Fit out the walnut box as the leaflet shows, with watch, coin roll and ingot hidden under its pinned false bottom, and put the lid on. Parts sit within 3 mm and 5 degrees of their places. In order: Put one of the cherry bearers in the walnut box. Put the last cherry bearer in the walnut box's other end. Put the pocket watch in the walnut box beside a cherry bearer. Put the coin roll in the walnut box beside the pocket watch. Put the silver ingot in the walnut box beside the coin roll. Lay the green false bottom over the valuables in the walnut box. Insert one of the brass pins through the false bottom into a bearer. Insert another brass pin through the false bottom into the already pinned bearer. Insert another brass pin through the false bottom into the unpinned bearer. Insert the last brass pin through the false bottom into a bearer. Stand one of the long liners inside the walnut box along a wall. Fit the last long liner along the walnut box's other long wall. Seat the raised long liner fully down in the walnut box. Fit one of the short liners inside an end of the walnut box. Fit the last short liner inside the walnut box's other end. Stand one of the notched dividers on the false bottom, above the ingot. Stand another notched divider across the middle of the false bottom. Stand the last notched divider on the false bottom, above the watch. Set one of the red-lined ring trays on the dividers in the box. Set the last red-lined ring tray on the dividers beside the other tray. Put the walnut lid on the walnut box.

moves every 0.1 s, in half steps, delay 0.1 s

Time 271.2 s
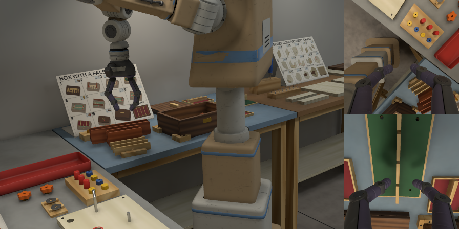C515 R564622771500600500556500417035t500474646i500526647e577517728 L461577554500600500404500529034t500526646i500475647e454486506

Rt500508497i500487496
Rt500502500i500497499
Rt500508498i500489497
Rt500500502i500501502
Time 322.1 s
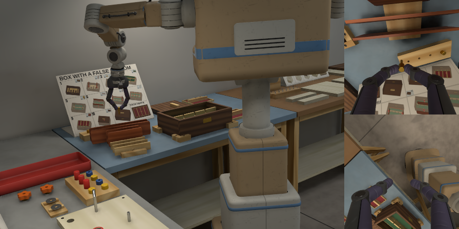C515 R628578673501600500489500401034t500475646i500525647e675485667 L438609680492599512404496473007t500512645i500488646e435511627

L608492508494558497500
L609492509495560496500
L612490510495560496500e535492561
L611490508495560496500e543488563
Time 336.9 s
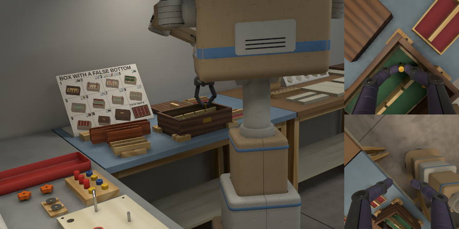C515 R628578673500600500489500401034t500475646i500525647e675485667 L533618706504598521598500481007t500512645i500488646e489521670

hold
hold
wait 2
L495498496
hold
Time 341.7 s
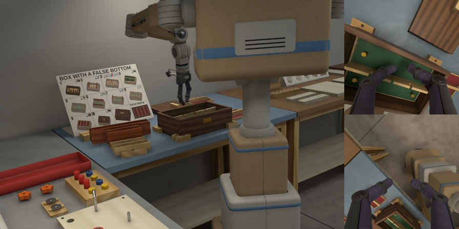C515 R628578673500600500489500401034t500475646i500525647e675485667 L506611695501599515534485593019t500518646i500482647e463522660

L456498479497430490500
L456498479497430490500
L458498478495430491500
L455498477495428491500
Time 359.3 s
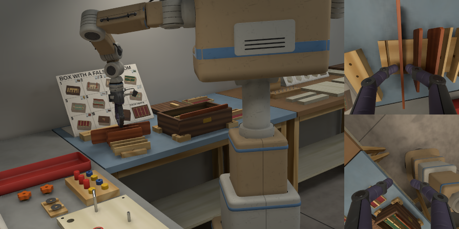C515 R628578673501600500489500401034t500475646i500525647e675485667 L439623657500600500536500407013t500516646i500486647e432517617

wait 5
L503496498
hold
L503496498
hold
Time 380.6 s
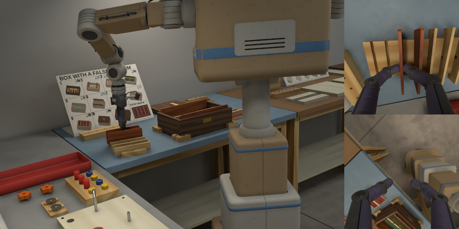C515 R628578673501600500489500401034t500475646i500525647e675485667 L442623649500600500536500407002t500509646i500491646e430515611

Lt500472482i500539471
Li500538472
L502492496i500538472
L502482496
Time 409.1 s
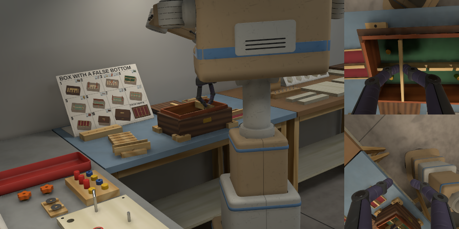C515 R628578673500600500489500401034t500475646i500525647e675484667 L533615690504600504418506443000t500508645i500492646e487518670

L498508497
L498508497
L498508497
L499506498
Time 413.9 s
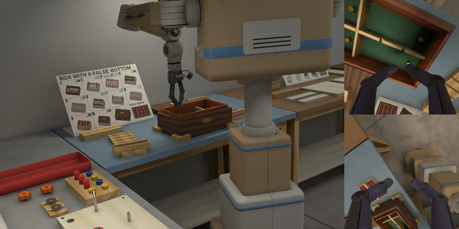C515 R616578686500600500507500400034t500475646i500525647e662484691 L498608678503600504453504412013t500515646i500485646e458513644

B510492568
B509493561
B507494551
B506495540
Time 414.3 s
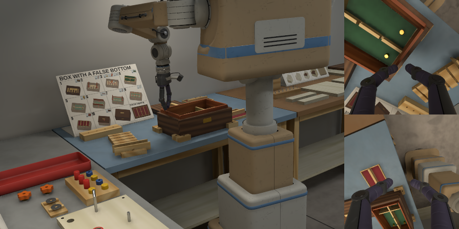C515 R603578696500600500524500403034t500475646i500525647e649484706 L488608668502600504469504405013t500515646i500485646e455513630

B504497524
hold
hold
hold
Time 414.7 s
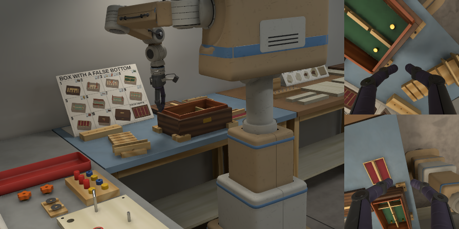C515 R596578700500600500532500405034t500475646i500525647e641484714 L484608662502600504477504403013t500515646i500485646e454513622

hold
hold
L493502488500496500500
L482506473500488500500
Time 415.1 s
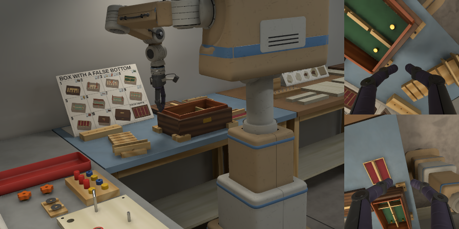C515 R596578700500600500532500405034t500475646i500525647e641484714 L484608662502600504477504403013t500515646i500485646e453513621

L469514453498480501500
L457522437497472499500
L450526425497466499500
L446524422497466499500
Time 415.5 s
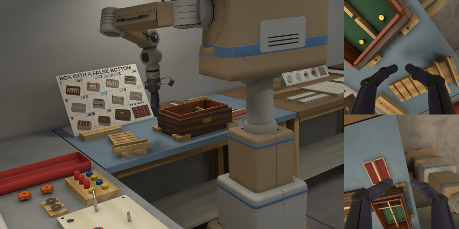C515 R596578700500600500532500405034t500475646i500525647e642484714 L475612651501600503495503400013t500515646i500485646e447516609

L446524422497466499500
L446526422497464502500e480508429
L449526428497466502500e486506435
L454524432498468501500e489504437
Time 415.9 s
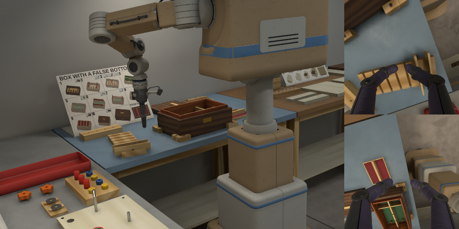C515 R596578700500600500532500405034t500475646i500525647e642484714 L463619635500600501521501402013t500515646i500485646e442518593

L465516446498476501500
L479506468498486501500
L491502484
hold
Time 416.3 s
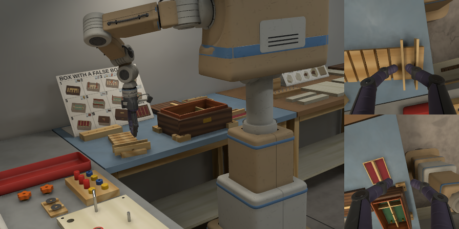C515 R596578700500600500532500405034t500475646i500525647e642484714 L456622625500600500536500407013t500515646i500485646e441519586

hold
hold
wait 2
L504496500
hold
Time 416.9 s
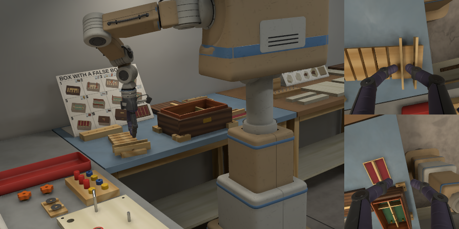C515 R596578700500600500532500405034t500475646i500525647e642484714 L456622625500600500536500407013t500515646i500485646e441519585

hold
hold
L502508499
L502520499
L502526499
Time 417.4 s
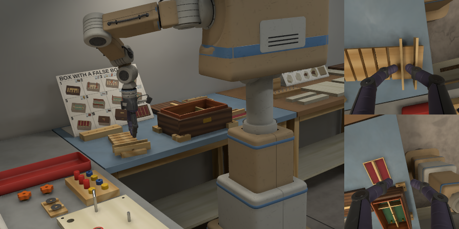C515 R596578700500600500532500405034t500475646i500525647e642484714 L456623625500600500536500407013t500515646i500485646e441519586

L502528499501498502500
L504524500
L503520498
hold
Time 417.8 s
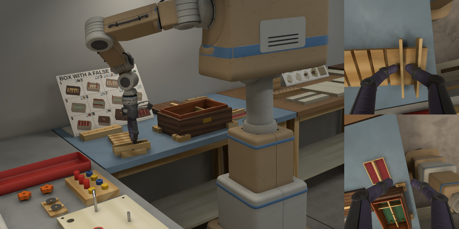C515 R596578700500600500532500405034t500475646i500525647e642484714 L456630625500600500537500407013t500515646i500485646e442523588

L502500499
hold
hold
Lt500495500i500504500
hold
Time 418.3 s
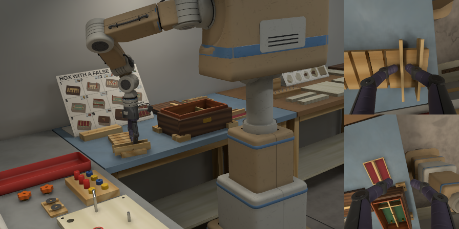C515 R596578700500600500532500405034t500475646i500525647e642484714 L456631625500600500537500407012t500514646i500486646e442524588

Lt500495500i500504500
Lt500495500i500504500
Lt500495500i500504500
Lt500495497i500507497
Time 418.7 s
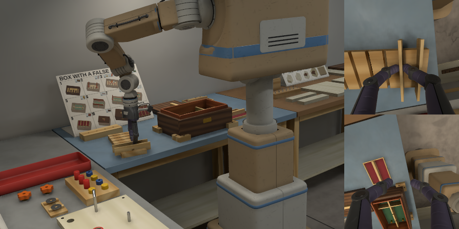C515 R596578700500600500532500405034t500475646i500525647e642484714 L456631625500600500537500407003t500509647i500489647e442524588

Lt500484491i500523487
L502498499t500475484i500537475
L502496499t500473482i500539472
L502486499
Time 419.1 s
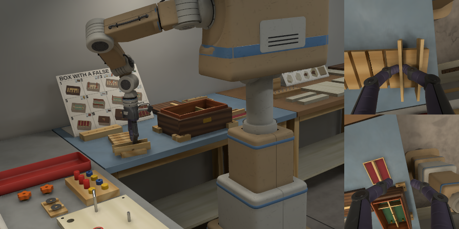C515 R596578700500600500532500405034t500475646i500525647e642484714 L456631625500600500537500407000t500507645i500491645e442524588

L502474499
L503458498
L507440501500502500500
L519424512500512500500
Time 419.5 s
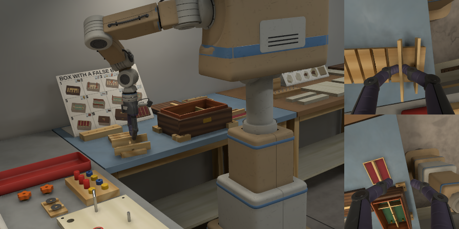C515 R596578700500600500532500405034t500475646i500525647e642484714 L457623625499600500536501407000t500506645i500491645e441519585

L534416527499522498500e498460524
L555434547499536498500e505470562
L572462562498548501500e514482593
L581476569498556501500
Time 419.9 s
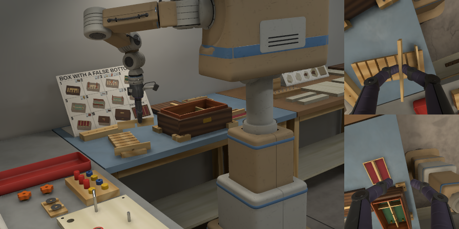C515 R596578700500600500532500405034t500475646i500525647e642484714 L465610633500600501516501401000t500506645i500491645e441514590

L581480569498556501500
L582482571500556500500
L583482568499556498500
L583482568499556498500
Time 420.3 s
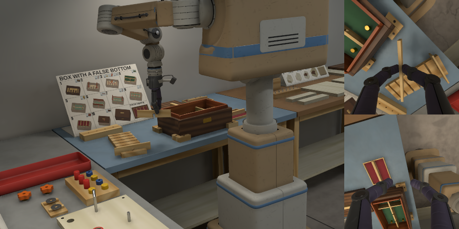C515 R596578700500600500532500405034t500475646i500525647e641484714 L485606650500600500469499405000t500506645i500491645e451512618

L584482570502556499500e565484590
L581482569502556499500e569482580
L578482568502554499500
L581482569502554499500
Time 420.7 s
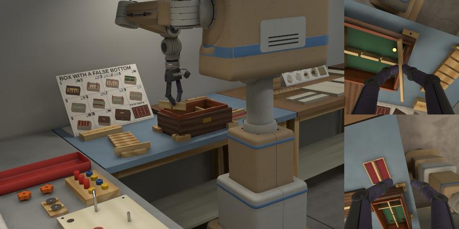C515 R596578700500600500532500405034t500475646i500525647e641484714 L503602666500600500432500427000t500506645i500491645e466509636

L579484566501554502500
L575490563501554502500
L567500556502546499500
L540516535502528499500
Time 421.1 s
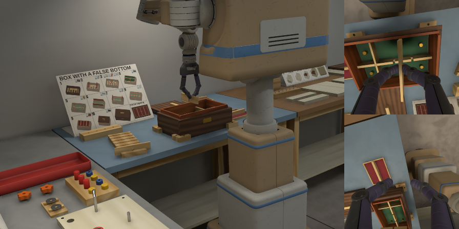C515 R596578700500600500532500405034t500475646i500525647e641484714 L520601680500600499409499459000t500506645i500491645e485508647

L513528511502510499500
L501518497
L497504495
L498498497503500501500
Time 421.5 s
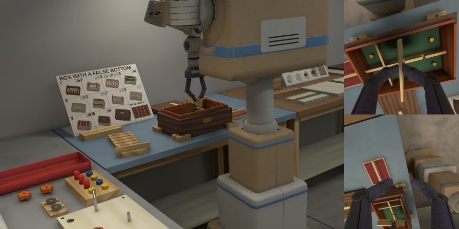C515 R596578700500600500532500405034t500475646i500525647e641484714 L522605682500600500407500463000t500506645i500491645e488511648

Lt500475484i500539471
hold
hold
hold
L497498495
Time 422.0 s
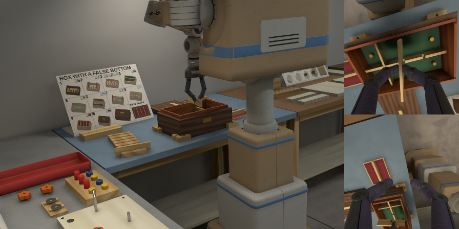C515 R596578700500600500532500405034t500475646i500525647e642484714 L522605682500600500407500463000t500506645i500491645e488511648

L495498496
hold
hold
L495504491505500493500
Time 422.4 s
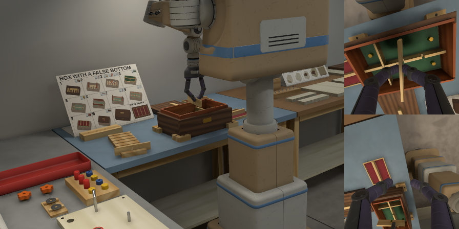C515 R596578700500600500532500405034t500475646i500525647e642484714 L521605682500600500407500463000t500506645i500491645e487511648

L490510487510500485500
L491512489507500489500
L496514493
L501518497499498498500
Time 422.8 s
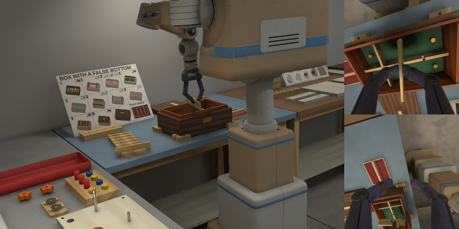C515 R596578700500600500532500405034t500475646i500525647e642484714 L520608681507600505407508463000t500506645i500491645e480513645

L503520498500494500500
L503514498500484500500e509508504
L503506498500476500500
L503502498502474499500
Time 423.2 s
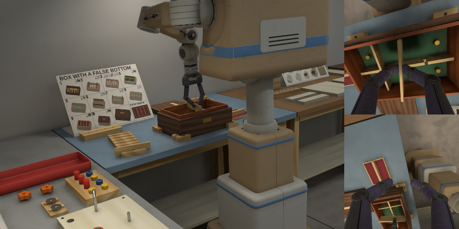C515 R596578700500600500532500405034t500475646i500525647e641484714 L520612681507600505411508456000t500506645i500491645e482516645

L501502497502476499500
L501500497500484500500
hold
hold
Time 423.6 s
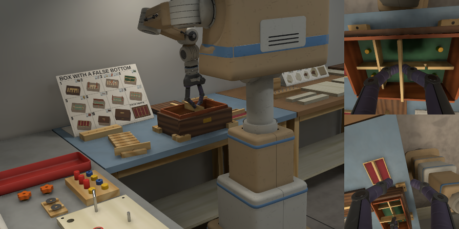C515 R596578700500600500532500405034t500475646i500525647e641484714 L521613681506600506418508443000t500506645i500491645e482517645

hold
L499500498
L499502498
L499504498501500502500
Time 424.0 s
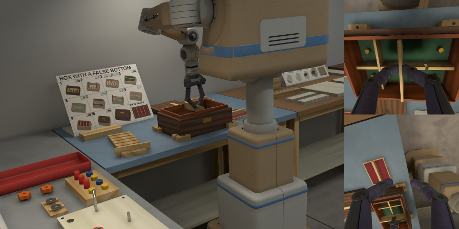C515 R596578700500600500532500405034t500475646i500525647e641484714 L521613681506600506418508443000t500506645i500491645e482517645

L498506497
L500508496
L500508496
L501510497
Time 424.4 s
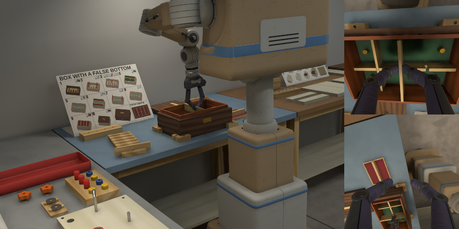C515 R596578700500600500532500405034t500475646i500525647e641484714 L521615681505600506418508443000t500506645i500491645e482519645

L499508498
L498508497
L500506496
L501504497
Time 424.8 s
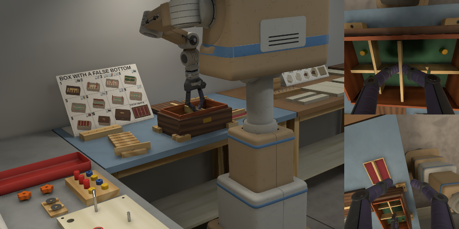C515 R596578700500600500532500405034t500475646i500525647e641484714 L521618681505600506418508443000t500506645i500491645e483521645

hold
L501500497
hold
L501500497
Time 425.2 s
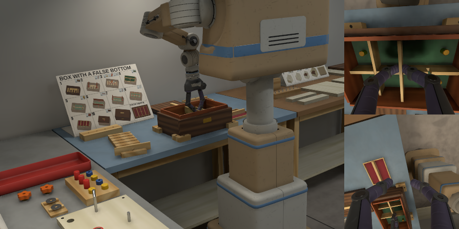C515 R596578700500600500532500405034t500475646i500525647e641484714 L521618681505600506418508443000t500506645i500491645e483521645

L500502496
L498506497
L498508497
L499508498
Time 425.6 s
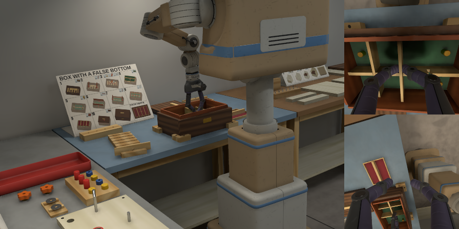C515 R596578700500600500532500405034t500475646i500525647e641484714 L521620681505600506418508443000t500506645i500491645e483522645

L499508498
L500508496
L500504496502500499500
hold
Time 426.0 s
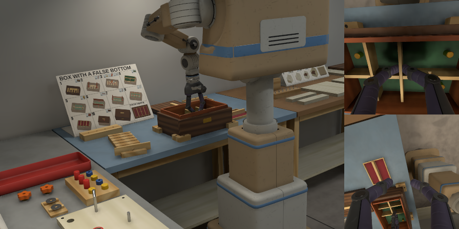C515 R596578700500600500532500405034t500475646i500525647e641484714 L521622681505600506418508443000t500506645i500491645e484523645

hold
Lt500487494i500523488
Lt500501500i500501500
Lt500502500i500498500
Lt500503500i500496500
hold
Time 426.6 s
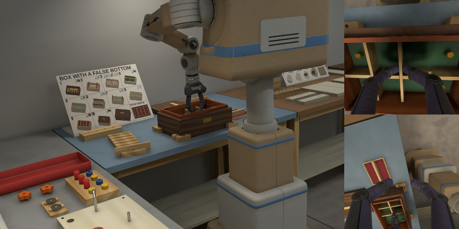C515 R596578700500600500532500405034t500475646i500525647e641484714 L521622681506600507418508443004t500509645i500489646e483524645

hold
Lt500503500
Lt500504501i500499501
L499492498
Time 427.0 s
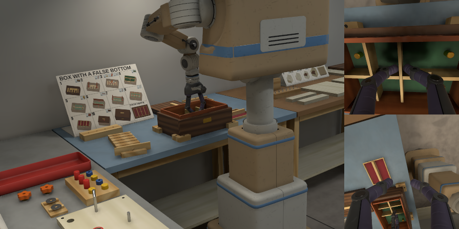C515 R596578700500600500532500405034t500475646i500525647e641484714 L521622681506600507418508443010t500513645i500486646e483524645

L499482498
L500464496t500501500i500499500
L500444496t500501500
L488430486498494501500
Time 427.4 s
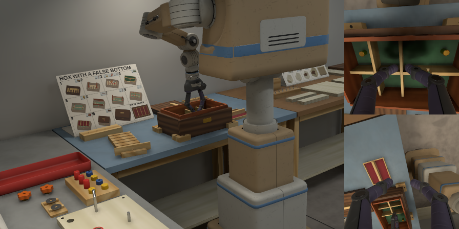C515 R596578700500600500532500405034t500475646i500525647e641484714 L521615681506600507418509443013t500515646i500485646e482519645

L470426467497482499500e459448484
L453446446497470499500e439464466
L435478427495460499500e429492453
L427504420495454499500e429508444
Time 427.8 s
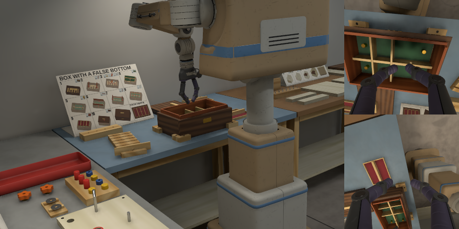C515 R596578700500600500532500405034t500475646i500525647e641484714 L511604671505600506431508428014t500515646i500485646e469512638

L423514417495452499500
L426514418493454499500
L427514417494454501500
L428514419496454500500
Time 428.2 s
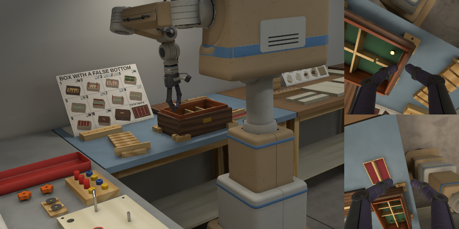C515 R596578700500600500532500405034t500475646i500525647e642484714 L496607656503600504458505410014t500515646i500485646e457514627

L429516421496454500500
L426516418496452500500
L426514418497454502500e464502405
L429514421497454502500e473496407
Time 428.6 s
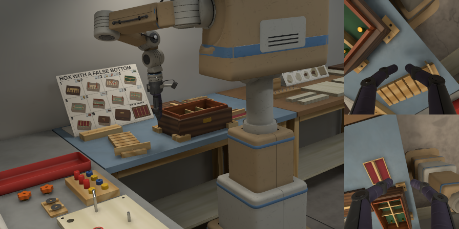C515 R596578700500600500532500405034t500475646i500525647e642484714 L478612636502600502496502400014t500515646i500485646e444517601

L429514421497454502500
L430518422497456502500
L435524427497458502500
L451530447498468501500
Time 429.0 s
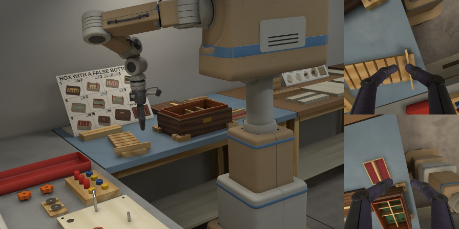C515 R596578700500600500532500405034t500475646i500525647e642484714 L464616621501600501526500404014t500515646i500485646e441517584

L479532475499484503500
L496526493
L502510499
hold
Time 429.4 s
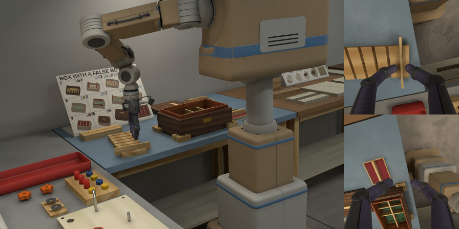C515 R596578700500600500532500405034t500475646i500525647e642484714 L459622616500600500537500407014t500515646i500485646e441519577

hold
hold
hold
L504496500
L508496502
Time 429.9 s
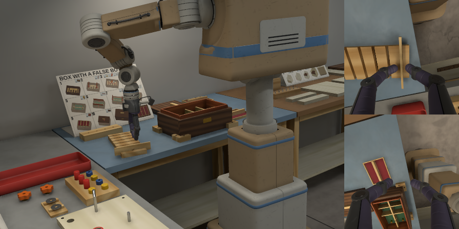C515 R596578700500600500532500405034t500475646i500525647e641484714 L459622616500600500537500407014t500515646i500485646e441519577

hold
hold
L502500499
L502508499
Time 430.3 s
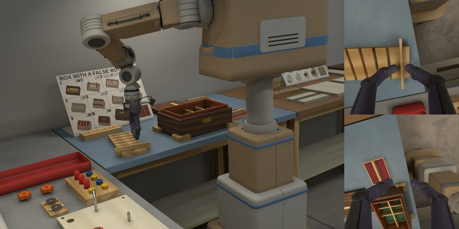C515 R596578700500600500532500405034t500475646i500525647e641484714 L460622616499600500537500407014t500515646i500485646e441519578

L502518499
L502526499
L502530499
L502526499502500499500
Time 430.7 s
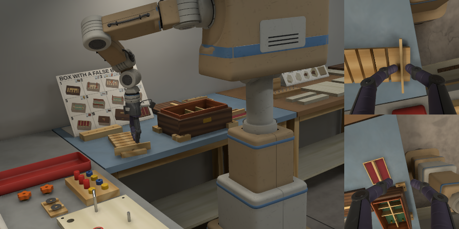C515 R596578700500600500532500405034t500475646i500525647e641484714 L460627616500600500537500407014t500515646i500485646e441522580

L502518499
L502508499
hold
hold
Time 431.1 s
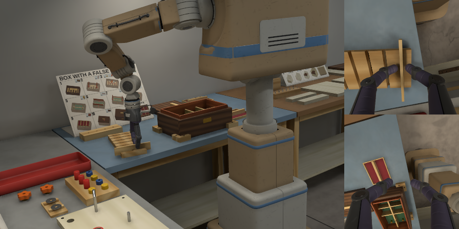C515 R596578700500600500532500405034t500475646i500525647e641484714 L459631616500600500537500407014t500515646i500485646e442524580

Lt500495500i500505500
hold
Lt500495500i500505500
Lt500495500i500505500
L503498498t500495500i500505500
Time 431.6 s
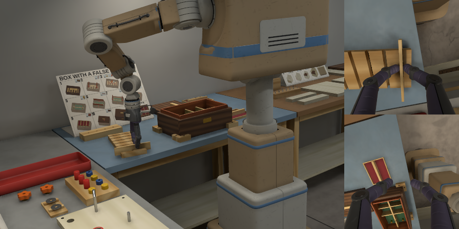C515 R596578700500600500532500405034t500475646i500525647e641484714 L459631616500600500537500407004t500510646i500489647e442524580

Lt500490495i500515493
Lt500480488i500531481
Lt500472481i500541469
L502494499t500473482
